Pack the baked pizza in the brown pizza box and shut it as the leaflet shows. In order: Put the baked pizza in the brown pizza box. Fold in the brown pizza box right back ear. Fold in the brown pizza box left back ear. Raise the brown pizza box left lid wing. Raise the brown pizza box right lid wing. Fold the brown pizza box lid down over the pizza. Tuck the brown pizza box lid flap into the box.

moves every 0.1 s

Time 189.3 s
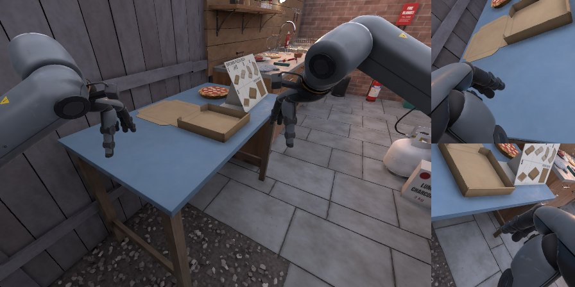C532 R546556360500600500500500600096t517487622i529606624m506607625r482607621e612541284 L440559354500600500501500400096t517513622i529394623m506393625r482393621e385559275 E500532

hold
R500498500 L500498500
R500494500e500494500 L500494500e500494500
R500488500e500488500 L500488500e500488499
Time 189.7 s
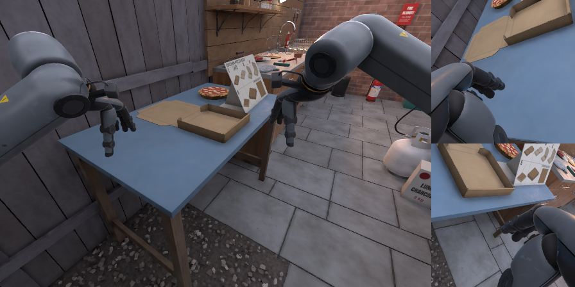C532 R547556360500600500500500600096t517487622i529606624m506607625r482607621e611542284 L440559354500600500501500400096t517513622i529394623m506393625r482393621e385560275 E500532

R500482499e500482500 L500483499e500482499
R500478499e500478500 L500478499e500479500
R500474500e499476500 L500474500e501476501
R500475500e499478501 L500475500e501477502
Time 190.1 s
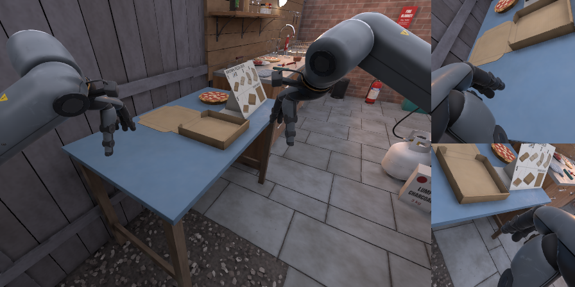C532 R547555360500600500500500600096t517487622i529606624m506607625r482607621e611542284 L440558354500600501501501400096t517513622i529394623m506393625r482393621e385560276 E500532

R500477500e499479501 L500477500e500478501
R500480500e500480500 L500480500e500480500
R500481500e500480500 L500480500e500481500
R500480500e500480500 L500479500e500480500
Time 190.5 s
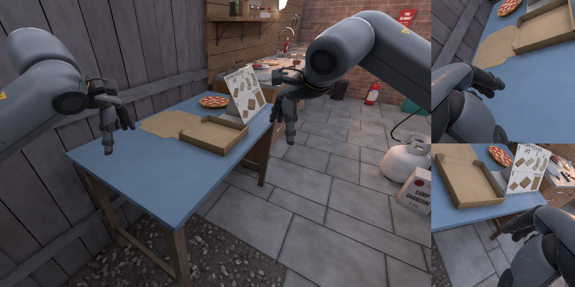C532 R546555360500600500500500600096t517487622i529606624m506607625r482607621e611542284 L440557354500600500501500400096t517513622i529394623m506393625r482393621e385560276 E500532

R500479500e500480500 L500479500e500480500
R500479499e500480500 L500480500e500480500
R500479499e500480500 L500480500e500480500
R500480500e500480500 L500480499e500480500
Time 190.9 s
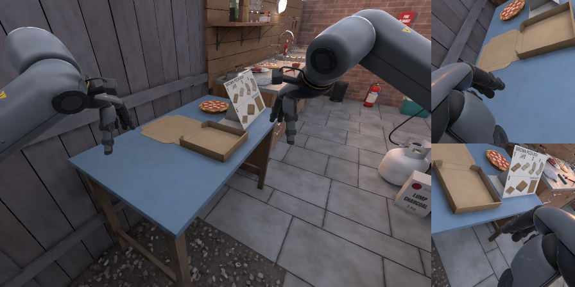C532 R546554360500600500500500600096t517487622i529606624m506607625r482607621e611542284 L440557354500600500501500400096t517513622i529394623m506393625r482393621e385560276 E500532

R500481500e500480500 L500480499e500480500
R500481500e500480500 L500481500e500480500
R500480500e500480500 L500480500e500480500
R500481500e500481500 L500481500e500481500
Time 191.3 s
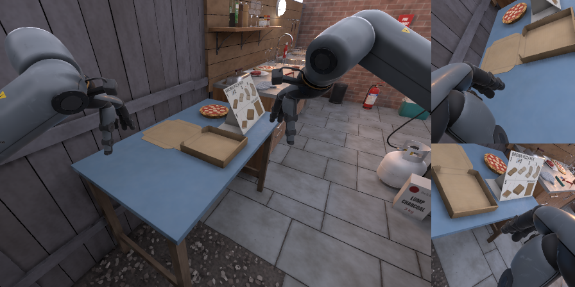C532 R546555360500600500500500600096t517487622i529606624m506607625r482607621e611542284 L440557354500600500501500400096t517513622i529394623m506393625r482393621e385560276 E500532

R500482500e500482500 L500482500e500482500
R500485500e501483499 L500485500e499483499
R500490500e502486499 L500490500e499486497
hold
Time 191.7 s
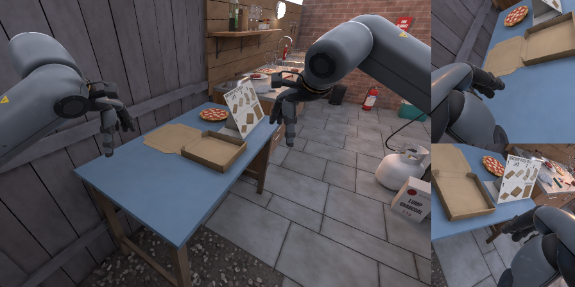C532 R546557360500600500500500600096t517487622i529606623m506607625r482607621e611542284 L440559354500600500501500400096t517513622i529394623m506393625r482393621e385560275 E500532

hold
L500500500
hold
hold
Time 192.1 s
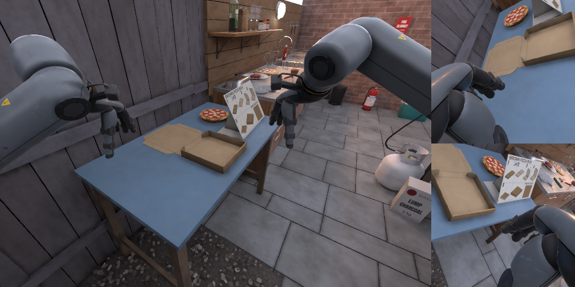C532 R546557360500600500500500600096t517487622i529606623m506607625r482607621e612542284 L440559354500600500501500400096t517513622i529394623m506393625r482393621e385560275 E500532

B500500499
B500500492
B500500479
B500500462
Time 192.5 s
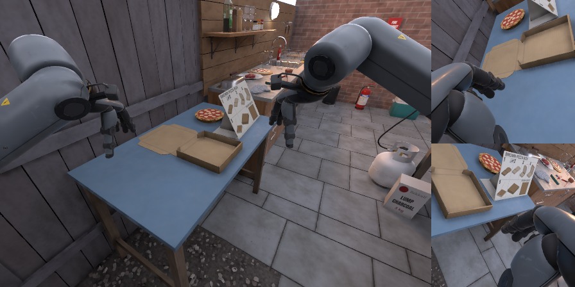C532 R547557360500600500500500600096t517487622i529606623m506607625r482607621e611542286 L440559354500600500501500400096t517513622i529394623m506393625r482393621e385560274 E500532

R503500499 L503499500 B500500449
R504500499 L504499500 B500500439
R503499499 L503499500 B500500432
B500500429
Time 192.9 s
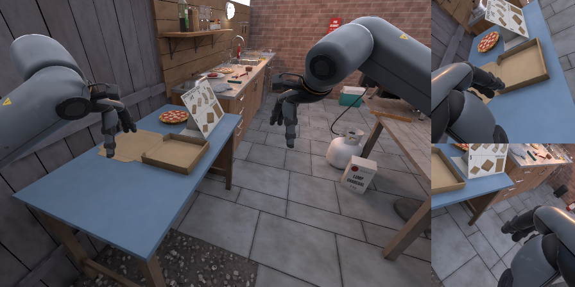C532 R547557360500600500500500600096t517487622i529606623m506607625r482607621e610542287 L441559354500600500501500400096t517513622i529394623m506393625r482393621e383560272 E500532

B500500429
R500500500 B500500432
B500500438
B500500448
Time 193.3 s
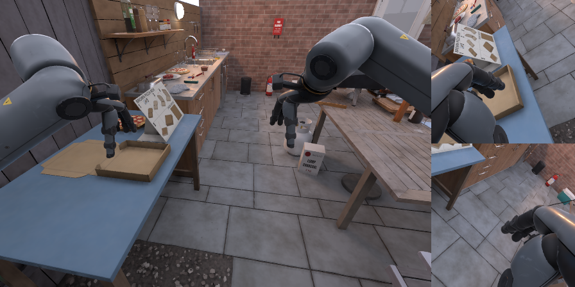C532 R547557360500600500500500600096t517487622i529606623m506607625r482607621e612542284 L441559354500600500501500400096t517513622i529394623m506393625r482393621e385560276 E500532

B500500461
R498499499 L498500499 B500500475
R497499499 L497500499 B500500490
R496499500 B502500499
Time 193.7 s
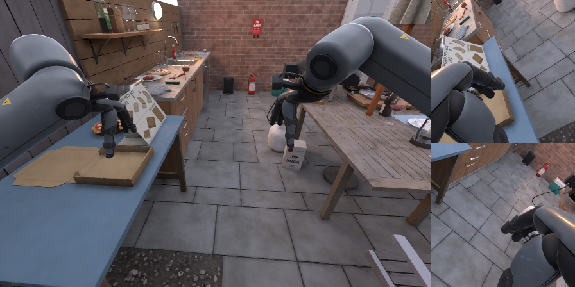C532 R547557360500600500500500600096t517487622i529606623m506607625r482607621e612542284 L440559354500600500501500400096t517513622i529394623m506393625r482393621e385560276 E500532

L498500500 B505500501
B509500501
B514500500
B518500500
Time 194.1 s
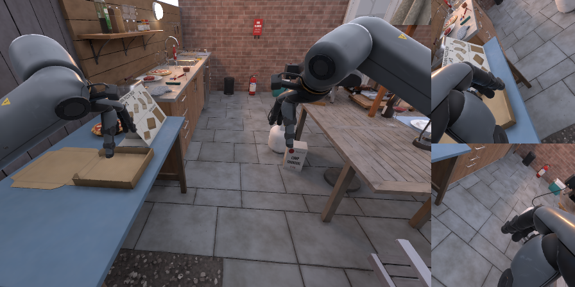C532 R546557360500600500500500600096t517487622i529606623m506607625r482607621e611542283 L440559354500600501501501400096t517513622i529394623m506393625r482393621e385560275 E500532

B521500500
B525500500
B529500500
B533500500
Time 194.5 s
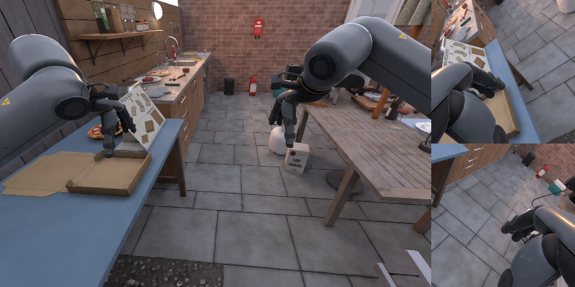C532 R546557360500600500500500600096t517487622i529606623m506607625r482607621e612542283 L440559354500600501501501400096t517513622i529394623m506393625r482393621e385560274 E500532

B536500500
B540500499
R500501501 B543500499
B546500500
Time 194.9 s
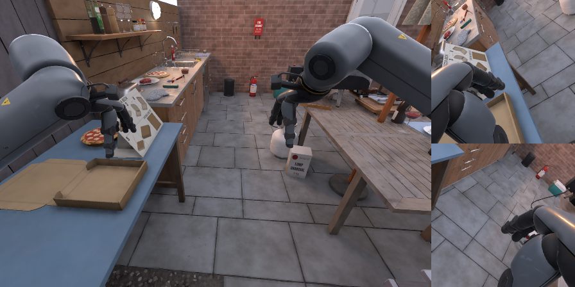C532 R546557360500600500500500600096t517487622i529606623m506607625r482607621e612542282 L440559354500600501501501400096t517513622i529394623m506393625r482393621e385560273 E500532

B549500500
B552500500
B555500500
B558500500
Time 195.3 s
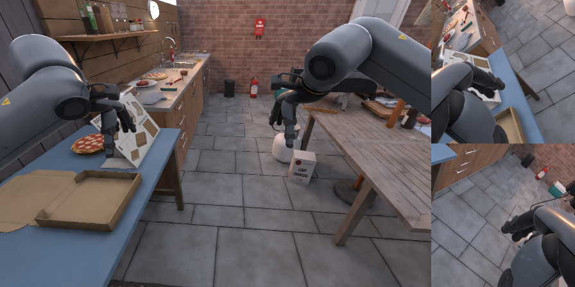C532 R546557360500600500500500600096t517487622i529606623m506607625r482607621e612542281 L440559354500600501501501400096t517513622i529394623m506393625r482393621e385560272 E500532

B560500500
B562500500
B564500499
B565500499
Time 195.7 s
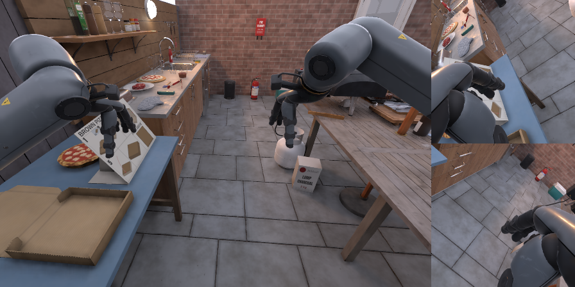C532 R546557360500600500500500600096t517487622i529606623m506607625r482607621e612542281 L440559354500600501501501400096t517513622i529394623m506393625r482393621e385560272 E500532

L500500500 B567500500
B568500500
B569500500
B570500500
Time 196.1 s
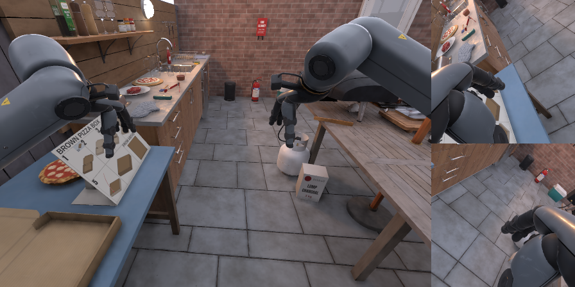C532 R546557360500600500500500600096t517487622i529606623m506607625r482607621e612542280 L440559354500600500501500400096t517513622i529394623m506393625r482393621e385560271 E500532

B571500500
B571500499
B571500499
B571500500
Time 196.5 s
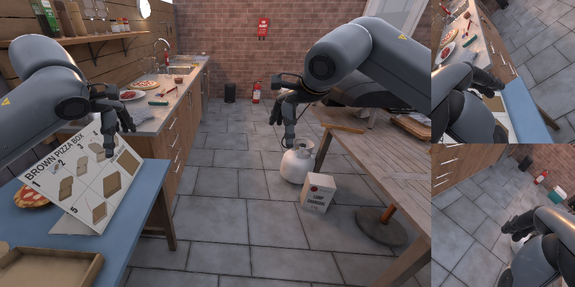C532 R546557360500600500500500600096t517487622i529606623m506607625r482607621e612542280 L440559354500600500501500400096t517513622i529394623m506393625r482393621e385560271 E500532

B571500500
B570500500
B570500500
B568500500
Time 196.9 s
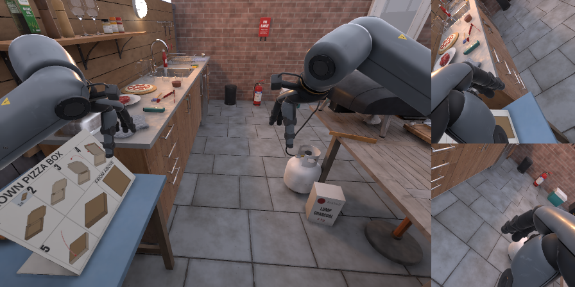C532 R546557360500600500500500600096t517487622i529606623m506607625r482607621e612542280 L440559354500600500501500400096t517513622i529394623m506393625r482393621e385560271 E500532

B567500499
B566500499
B564500500
B562500500
